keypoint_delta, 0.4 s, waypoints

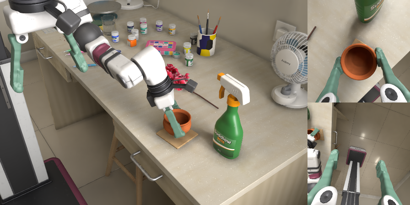R -182 284 481, 0 100 0, -83 0 -57, 100. L 64 584 715, 38 92 0, -2 0 -100, 83. Camera 637, -1 59 81, 100 1 0

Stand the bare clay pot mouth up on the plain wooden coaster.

R499499501 L500515501499500483500500517
